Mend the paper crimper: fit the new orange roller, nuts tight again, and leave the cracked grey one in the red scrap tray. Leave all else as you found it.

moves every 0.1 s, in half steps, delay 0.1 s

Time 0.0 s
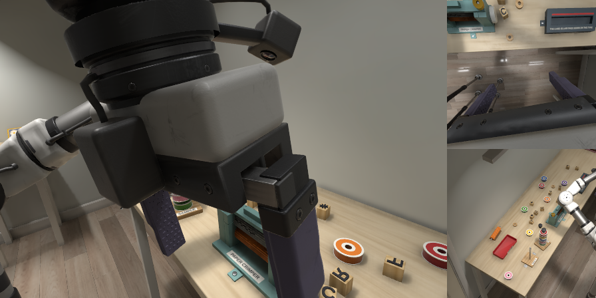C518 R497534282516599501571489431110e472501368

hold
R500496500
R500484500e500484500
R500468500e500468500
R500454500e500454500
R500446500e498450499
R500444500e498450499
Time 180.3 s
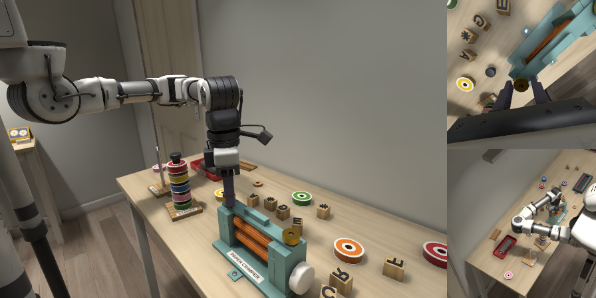C518 R499570368500600500514499401037e461512452

R500500500500384503500
R500502500500384500500
R500500500500384500500
R500500500500384500500e499512502
R500500500499392502463
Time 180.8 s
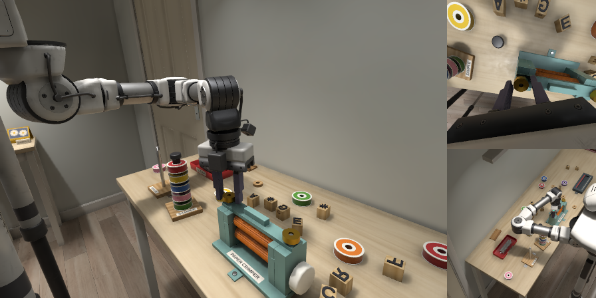C518 R499570368500600500591500459037e461514451

R500500500499436502500
R500500500500490500500
R500500500501550498500
R500500500501590498500
R500500500500612500500
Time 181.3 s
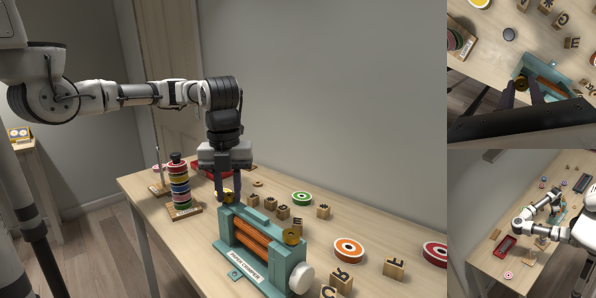C518 R498570369500600500597500475027e461515451

R500500500501616498500e501494498
R500500500501616498500
R501500498501616498500
R501500498500616497500
R501500498500616497500e499498502
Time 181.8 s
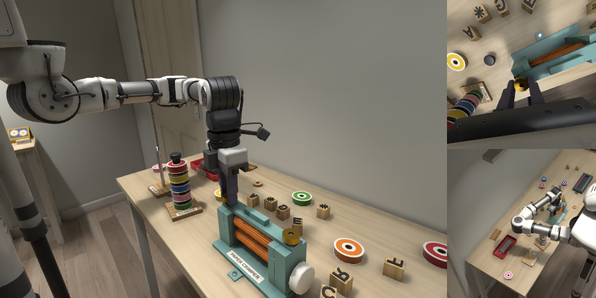C518 R498570369499600500532500405027e461513451

R501500498500616497500
R501500498498616499500
R501500498500616497500
R501500498500616497500
R501500498498618499500e497500503
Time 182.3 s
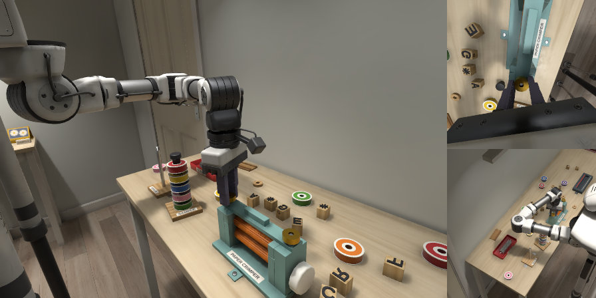C518 R498570369500600500438500422027e461511451

R501500498498618499500
R501500498500616497500
R501500498500616497500
R501500498498616499500
R501500498500616497500e499498502
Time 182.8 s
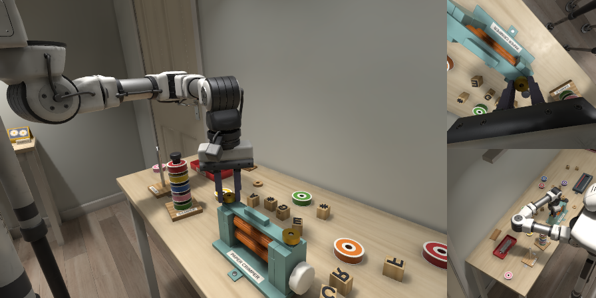C518 R498570369499600500401499510027e461509451

R501500498500616497500
R500500497498616499500
R500500497498616499500
R500500497498616499500
R500500497498616499500
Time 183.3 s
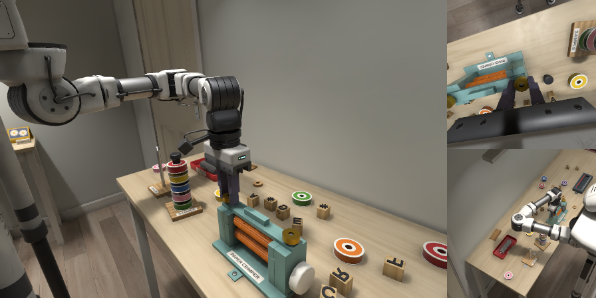C518 R499570369499600501454499589027e462508451

R500500497498616499500
R501500498498616499500e499504502
R501500498498614499500
R501500498498602499500
R501500498498584499500
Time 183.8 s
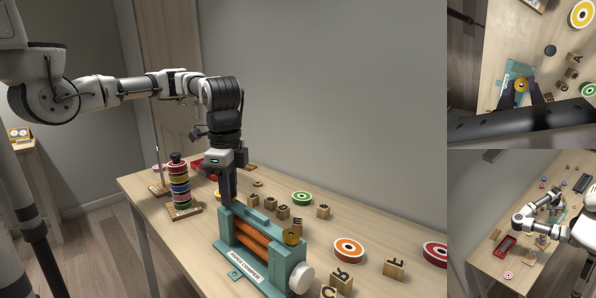C518 R499570369499600501549500587027e462507451

R501500498498558499500
R501500498498538499510
R501500498498518499500
R501500498498508499500
hold
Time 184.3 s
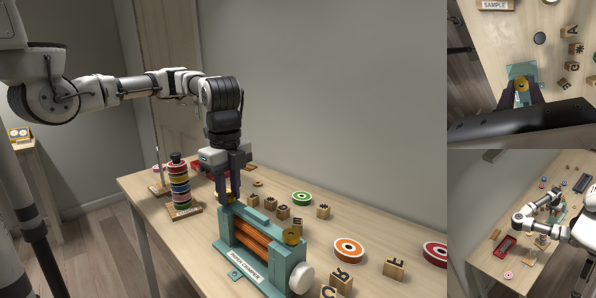C518 R499570369499600501578500563029e462506451

hold
hold
hold
hold
R499500502500454500500
R499500502499410502500e499508502
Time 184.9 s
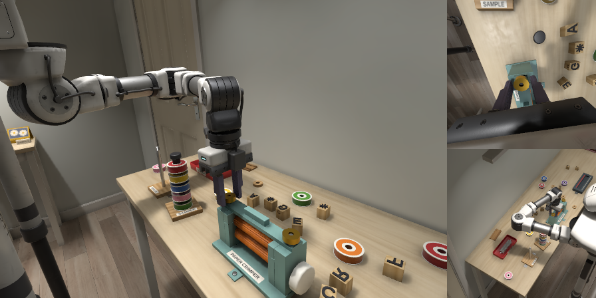C518 R499570368500600500578500562037e462506451

R500500500499386502500
R500500500500384500500
R500500500500384500500
R500500500500384500500e499508502
R500500500499384502500
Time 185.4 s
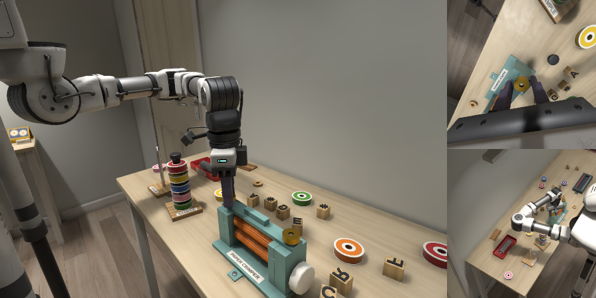C518 R499570369500600500502500600037e461507451

R500502500499384502500
R500500500499384502500
R500500500500384500500e499508502
R500500500500384500500
R500500500499384502500
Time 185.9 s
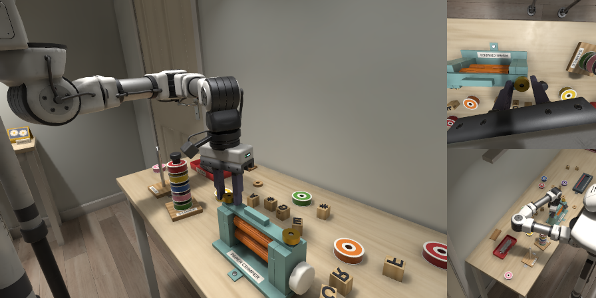C518 R499570369500600500417500556037e461509452

R499500502499384502500
R499500502499384502500
R500500500500384500500e499510502
R500500500500384500500
R500500500499384502500
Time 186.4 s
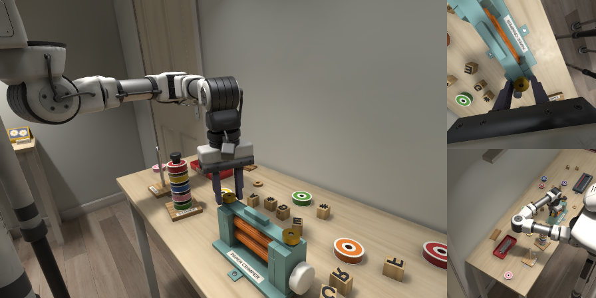C518 R498570369500600500408500461037e461510452

R500500500499384502500
R500500500499384502500
R500500500502384501500e503512497
R500500500502384501500
R500500500500382500500
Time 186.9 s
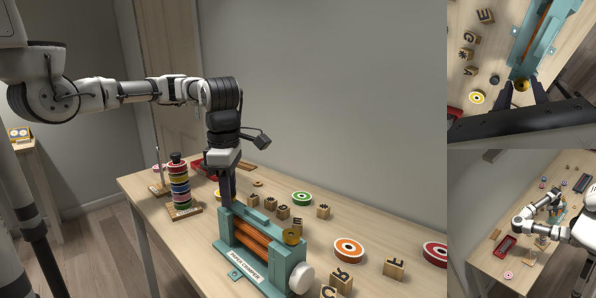C518 R498570369500600500483500401037e461512452

R500500500500382500500
R500500500499384502500
R500500500499384502500
R499500502499384502500
R499500502500384500500e500512497
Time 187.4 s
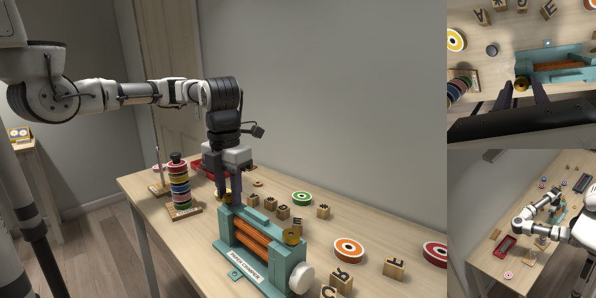C518 R498570369500600500574500433037e461514452

R500500500500392500463
R501500498500436500500
R500500500500490500500
R500500500500550500500
R500500500500590500500
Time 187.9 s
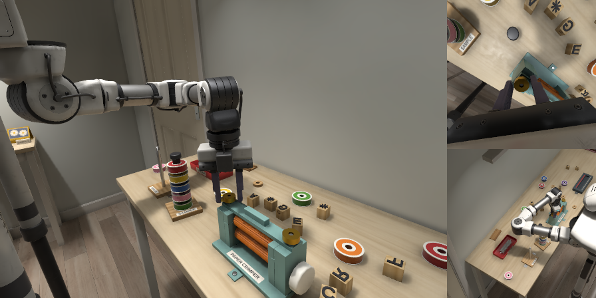C518 R498570369500600500600500492036e461516452

R498500499500612500500
R498500499501616498500e503496497
R498500499501616498500
R497500500501616498500
R497500500501616498500
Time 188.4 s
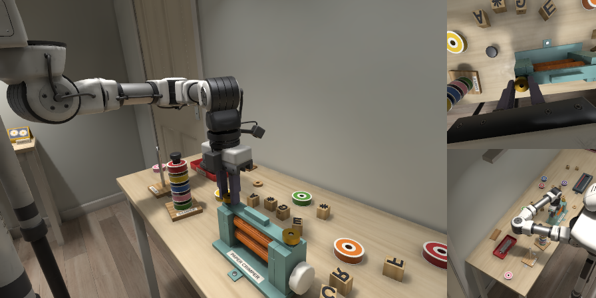C518 R499570369500600500557500418027e461514452

R497500500501616498500
R497500500500616500500e500496500
R497500500500616500500
R497500500501616498500
R499500502501616498500
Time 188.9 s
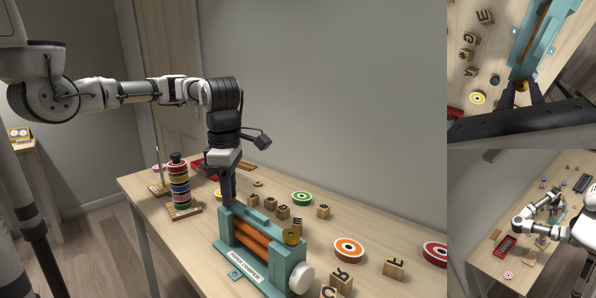C518 R499570369500600500463500407027e461512452

R499500502501616498500
R499500502501616498500e500496500
R499500502501616498500
R499500502501616498500
R499500502500616497500
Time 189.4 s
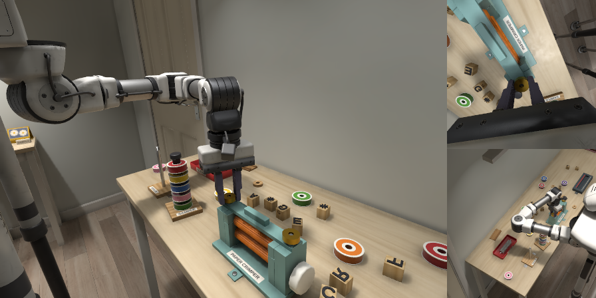C518 R499570368499600500402499481027e461510451

R499500502500616497500e496496505
R500500503500614497500
R500500503500614497500
R500500503500616497500
R502500501500616497500e497498503
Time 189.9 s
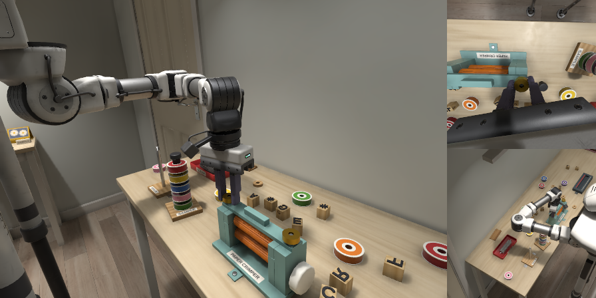C518 R498570369499600500430499571027e461508451

R502500501500616497500
R502500501500616497500
R502500501500616497500
R500500500500612497500
R500500500500600497500
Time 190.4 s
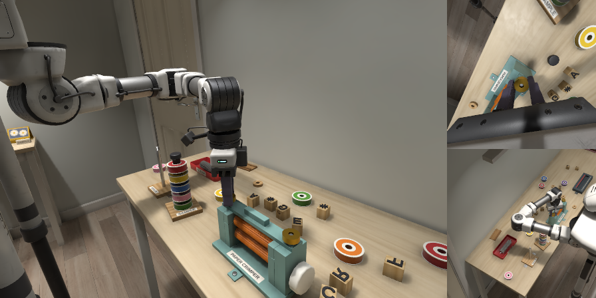C518 R498570369499600500522500598027e461507451

R500500500498584499500e497504503
R500500500498560499500
R500500500498538499510
R500500500498518499500
hold
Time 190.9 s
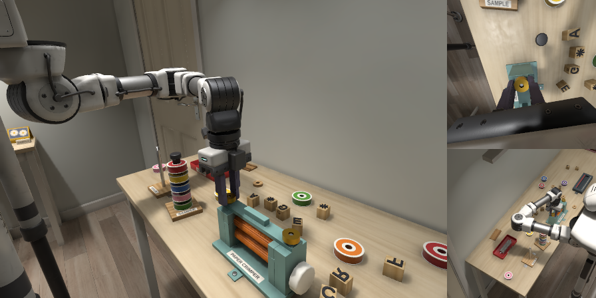C518 R498571369500600500576500565027e461507452

hold
hold
hold
hold
hold
R500500500500458500500
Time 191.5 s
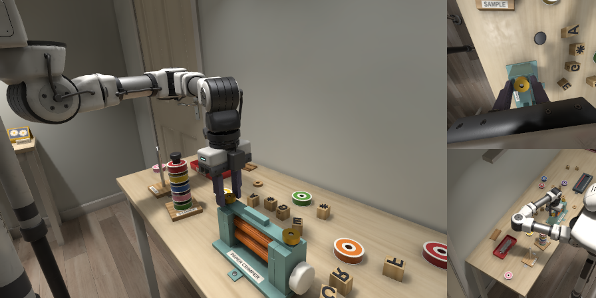C518 R498571369500600500578500563037e461507452

R500500500500414500500
R500500500500388500500
R501500498499386502500e500508500
R501500498499386502500
R500500500499384502500
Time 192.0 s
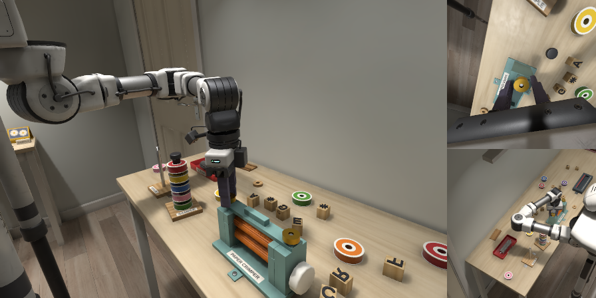C518 R498570369500600500522500597037e461507452

R500500500499384502500
R500500500499386502500e499508502
R500500500499386502500
R500502500502386501500
R500500500502384501500e503508497
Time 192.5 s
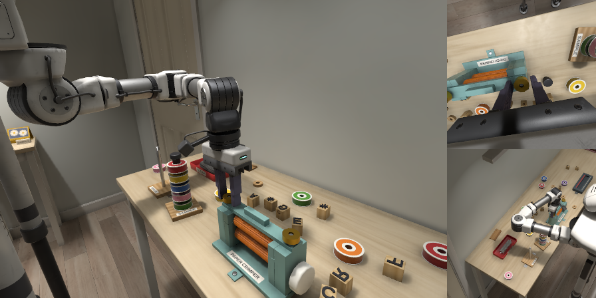C518 R498571369500600499431500573037e461509452

R500500500499386502500
R500500500499386502500
R500504500500386500500
R501500498500384500500
R500498500500384500500
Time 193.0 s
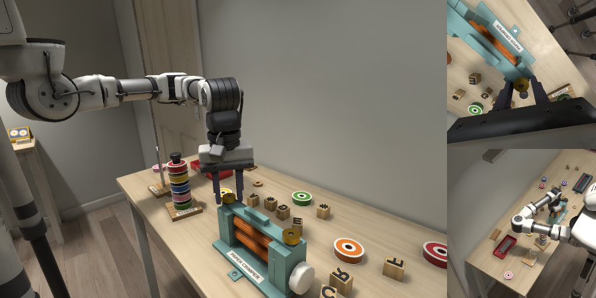C518 R498571369500600500401500483037e461510451

R500498500499386502500
R500500500499386502500
R502502501500386500500
R502500501500392500463e499510502
R500500500500428500500
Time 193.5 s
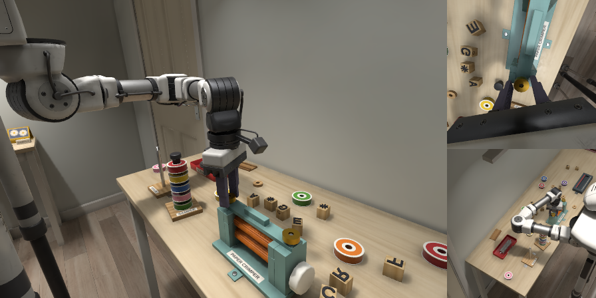C518 R499571369500600500460500408037e461511452

hold
hold
hold
hold
R500500500500504500500
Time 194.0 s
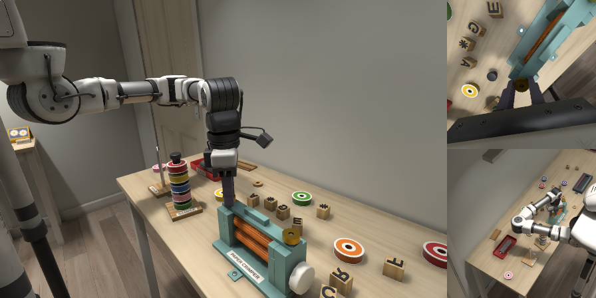C518 R499571369500600500491500400027e461512452

R500500500500522500500
R500500500500544500500
R500500500500576500500
R500500500500600500500
R500500500501612498500e501496498
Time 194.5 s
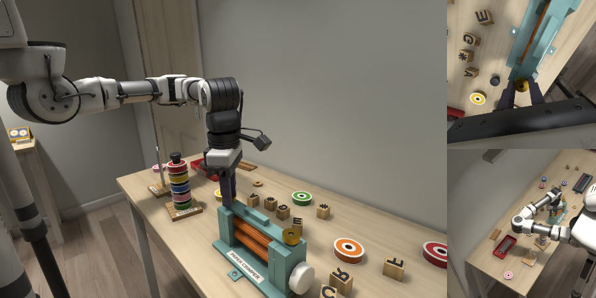C518 R499571369500600500463500407027e461511452

R500500500501616498500
R500500500501616498500
R500500500501616498500
R500500500500616497500e497496503
R502500501500616497500
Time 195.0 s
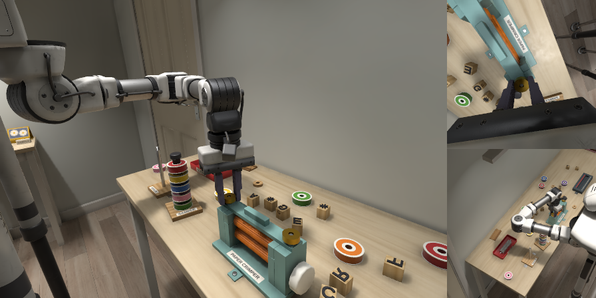C518 R499571368499600500402499479027e461510451

R502500501500616497500
R502500501500616497500
R502500501500616497500e497498503
R502500501500616497500
R503500500498616496500
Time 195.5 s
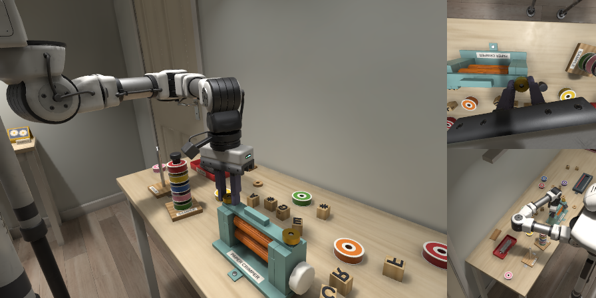C518 R498571369499600500429499571027e461508451

R503500500498614496500
R503500500498602496500
R503500500500584497500e496502505
R503500500500566497500
R503500500498552499500
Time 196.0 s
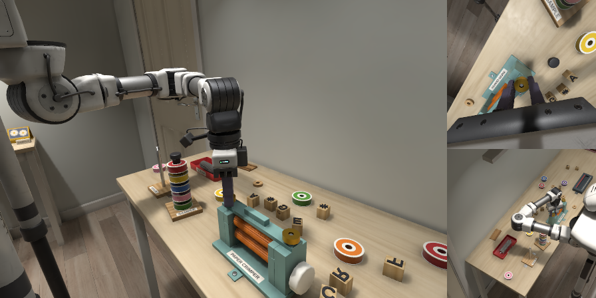C518 R498571369499600501511500599027e462507451

R503500500498540499500
R503500500498532499500
hold
hold
hold
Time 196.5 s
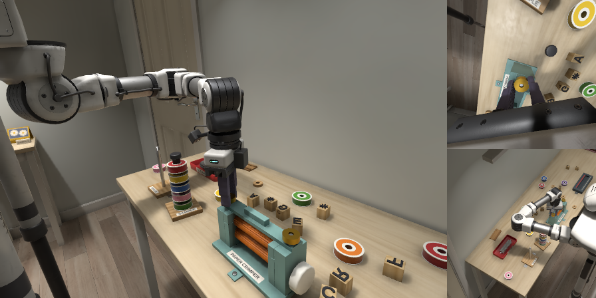C518 R498571369499600500541500591027e461507451

R501500498498504499517
hold
hold
hold
hold
hold
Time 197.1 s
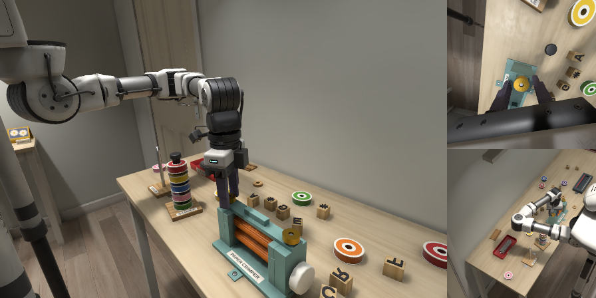C518 R499571369500600500542500591044e461507452

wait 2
R500480500501498498500
R500460500501490496500
R502438501498470487500
R502430501494448479500
R502428501490434475500
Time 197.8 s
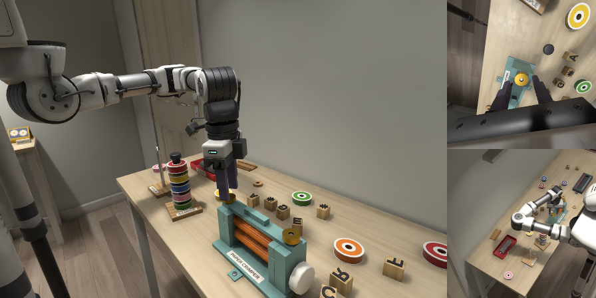C518 R499564368504600500535499594044e460503452

R500432500485432474500e470478519
R497436500484438476500
R496440502484446479500
R496454502489460485500
R497470500492476491500
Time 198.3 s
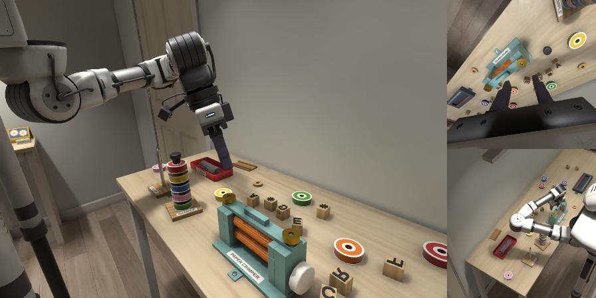C518 R498547369526596496483508598044e453497457

R497486500495490496500
R500494500
hold
R500500500
hold
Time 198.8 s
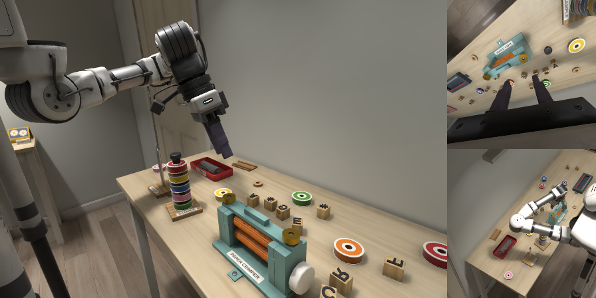C518 R498543369531595496472513595044e452495457

hold
hold
hold
hold
hold
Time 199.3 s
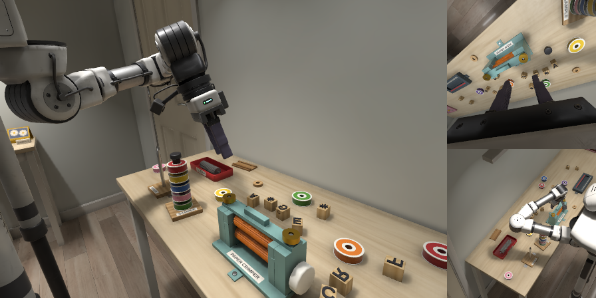C518 R498543369530595496472513595044e451495458

hold
hold
hold
hold
hold
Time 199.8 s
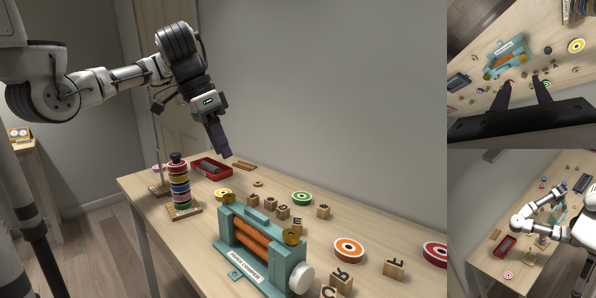C518 R498543369530595496472513595044e451495458

done
